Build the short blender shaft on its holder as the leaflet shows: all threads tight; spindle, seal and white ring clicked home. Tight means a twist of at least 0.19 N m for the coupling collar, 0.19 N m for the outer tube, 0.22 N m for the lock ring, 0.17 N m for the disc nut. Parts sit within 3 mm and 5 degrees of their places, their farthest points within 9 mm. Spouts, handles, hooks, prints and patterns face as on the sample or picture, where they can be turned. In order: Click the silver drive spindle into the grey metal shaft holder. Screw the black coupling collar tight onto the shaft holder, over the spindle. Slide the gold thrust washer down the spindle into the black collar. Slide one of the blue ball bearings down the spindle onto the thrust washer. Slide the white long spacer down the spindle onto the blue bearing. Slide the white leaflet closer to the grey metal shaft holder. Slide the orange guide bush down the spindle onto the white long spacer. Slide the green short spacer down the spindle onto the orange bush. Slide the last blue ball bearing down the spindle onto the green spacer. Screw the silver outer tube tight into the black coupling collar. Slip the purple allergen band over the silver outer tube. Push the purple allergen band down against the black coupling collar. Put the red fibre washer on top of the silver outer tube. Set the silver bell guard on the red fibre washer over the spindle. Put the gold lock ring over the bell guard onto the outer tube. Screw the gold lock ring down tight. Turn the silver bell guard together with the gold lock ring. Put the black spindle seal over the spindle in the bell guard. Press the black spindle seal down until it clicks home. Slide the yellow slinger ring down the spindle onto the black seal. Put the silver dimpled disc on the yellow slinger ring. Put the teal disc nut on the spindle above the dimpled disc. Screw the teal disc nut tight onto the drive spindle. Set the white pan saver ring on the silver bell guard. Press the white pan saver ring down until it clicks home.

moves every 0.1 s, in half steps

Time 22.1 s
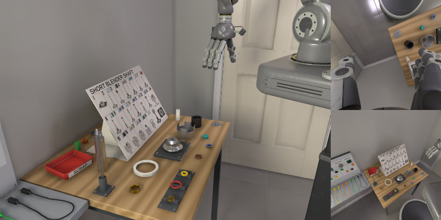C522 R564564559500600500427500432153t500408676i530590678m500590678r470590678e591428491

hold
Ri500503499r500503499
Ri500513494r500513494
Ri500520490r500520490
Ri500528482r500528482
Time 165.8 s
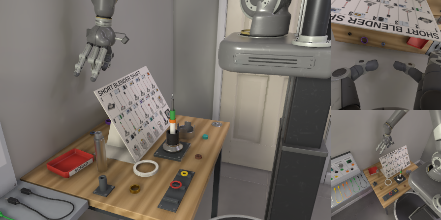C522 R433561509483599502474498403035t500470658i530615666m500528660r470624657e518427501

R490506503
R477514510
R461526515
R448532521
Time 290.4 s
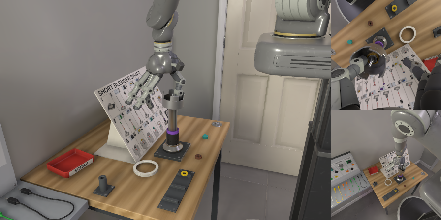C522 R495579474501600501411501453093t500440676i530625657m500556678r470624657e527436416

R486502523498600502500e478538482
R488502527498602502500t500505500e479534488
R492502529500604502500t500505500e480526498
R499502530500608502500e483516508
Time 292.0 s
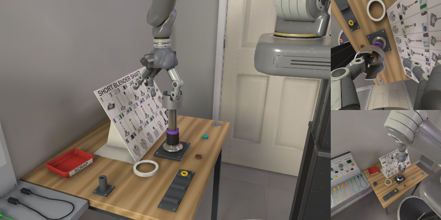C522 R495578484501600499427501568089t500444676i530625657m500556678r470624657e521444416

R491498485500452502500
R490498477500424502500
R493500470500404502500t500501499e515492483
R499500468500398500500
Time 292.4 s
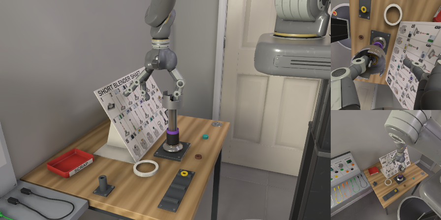C522 R493578479500600500401500514088t500445676i530625657m500556678r470624657e523442414

R503500470500398500500t500500499
R510500471500400500500t500499500e522460520
R514500473500402500500t500498500e525452532
R518498478500404500500t500498500
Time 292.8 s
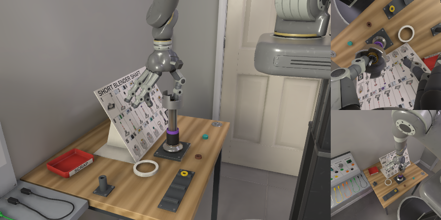C522 R496578473500600500419500441089t500444676i530625657m500556678r470624657e528435416

R522500480500404500500t500497500
R525500482500406500500
R525500488500408500500
R528500494500408500500
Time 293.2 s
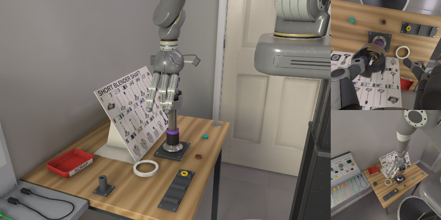C522 R501578469500600500479500402091t500442676i530625657m500556678r470624657e532430419

R528500498500410500500
R528500500500412498500
R527500506500414498500
R525500510498414500500
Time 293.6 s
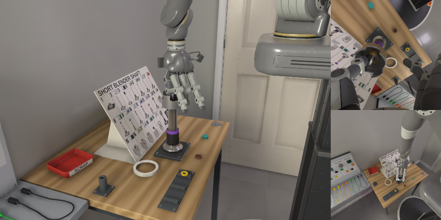C522 R507578470500600500545500411091t500442676i530625657m500556678r470624657e534425425

R523500514498412500500
R524500518500412500500
R520498520500412500500t500499500
R516500523500410500500
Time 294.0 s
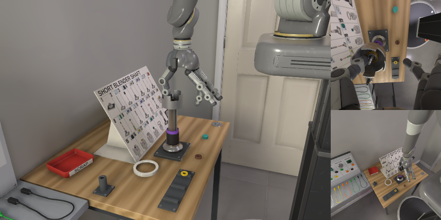C522 R512578474500600500591500460091t500442676i530625657m500556678r470624657e536421435

R512500525500410500500
R509500529500406500500
R503500532500402500500
R500500528500412500500
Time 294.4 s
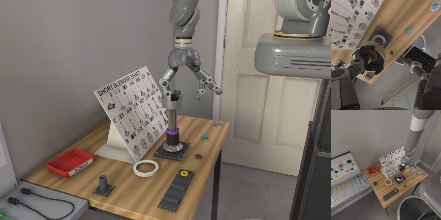C522 R513578480500600500595500531092t500441676i530625657m500556678r470624657e536419446

R498500522500430500500
R497504514500456500500
R499510506500482500500
R500510500
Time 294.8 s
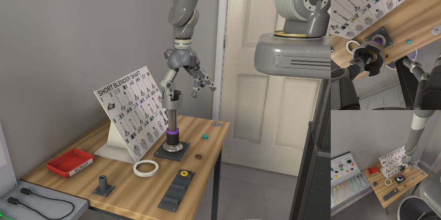C522 R513579483500600500583500556092t500441676i530625657m500556678r470624657e536419452

hold
hold
R500506498502506498500
R503506492502526498500
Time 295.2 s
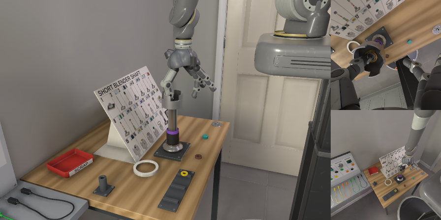C522 R512579483499600499585501553092t500441675i530625657m500556678r470624657e536419452

R505506484502552498500
R504506476502578498500t500500501
R499506470502594496500
R495506470500598496500
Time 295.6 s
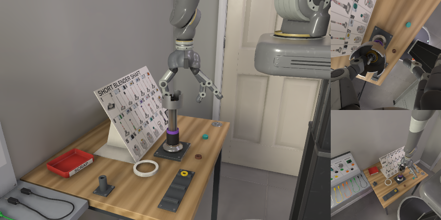C522 R513579477500600500600500496093t500440676i530625657m500556678r470624657e536420444

R492506473500596498500
R488504477500596498500t500503500
R486504479500594498500
R482504481500592498500t500504500e487524441
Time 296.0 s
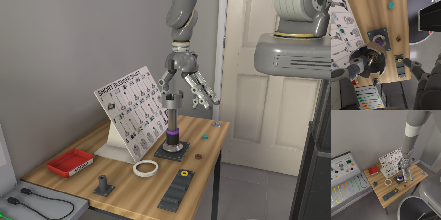C522 R509579471499600500573501432094t500439676i530625657m500556678r470624657e534422434

R481502486500590498500t500504500e487528441
R479502488500590498500t500505500
R477504492498592498500
R478504498498592498500
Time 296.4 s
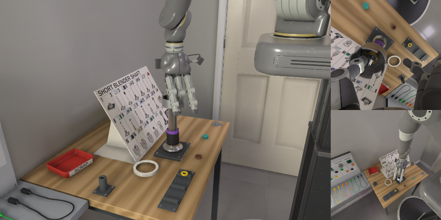C522 R504579469500600501515501401092t500441676i530625657m500556678r470624657e533427423

R476504500498592498500t500504501
R476504504498594500500
R476504506496594500500
R477504512496594500500
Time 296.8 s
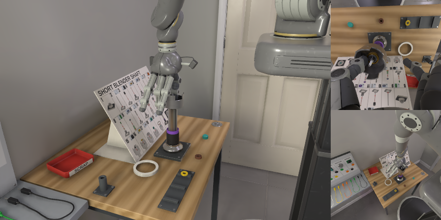C522 R498579471500600501448501415091t500442676i530625657m500556678r470624657e530432417

R477506516496596500500
R481506518498596502500
R484506519498598502500e477530490
R486504523496600502500e475536486
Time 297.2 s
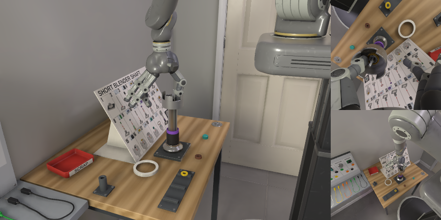C522 R494579476502600501404502471091t500442676i530625657m500556678r470624657e526438415

R488504527498602504500e477534492
R493504531498604504500t500502500e480526502
R499504530498608504500e481518512
R502506528500598504500t500503500
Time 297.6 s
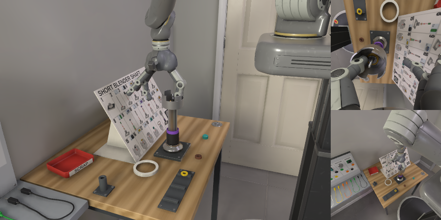C522 R494580482502600500412502547093t500440676i530625657m500556678r470624657e521444414

R504504522502578504500
R501504514502552504500
R499504506500524504500t500505500
hold
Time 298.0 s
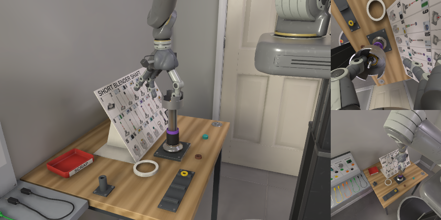C522 R495580485501600499430502571093t500440676i530625657m500556678r470624657e520444417

hold
Rt500506500
R496500500
R496494500
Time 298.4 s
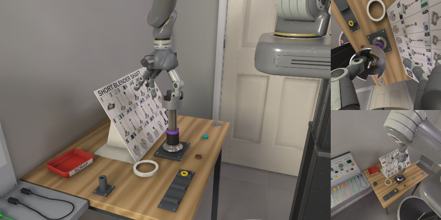C522 R495579485501600499430502571092t500441676i530625657m500556678r470624657e520444417

R494492497502490502500
R491496491502466502500
R490498481502436502500
R492498473500412502500t500501500
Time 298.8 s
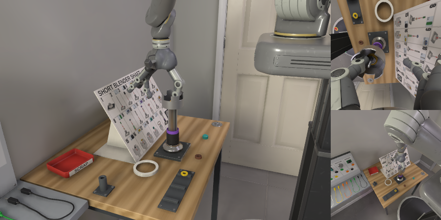C522 R493578481500600500409500542089t500444676i530625657m500556678r470624657e522443415

R497500468500400500500e514494481
R501500468500398500500t500500501
R507500469500400500500t500499500e520476502
R512500471500402500500t500497500e523456528
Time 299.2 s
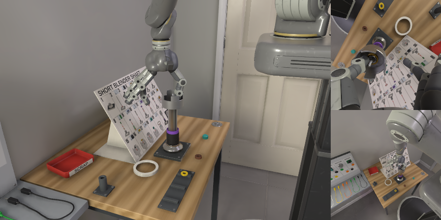C522 R494578474500600500406500466089t500444676i530625657m500556678r470624657e526439413

R516500477500404500500e523458528
R520500480500404500500e519472516
R522500480500404500500
R525500486500406500500
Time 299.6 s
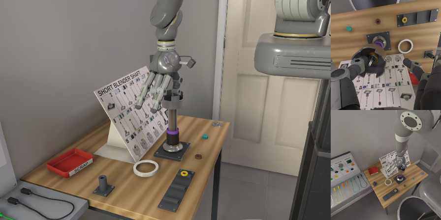C522 R499578470500600500454500411091t500442676i530625657m500556678r470624657e530432418

R527500492500410500500
R528500496500410500500
R528500498500412500500
R526500504500412498500
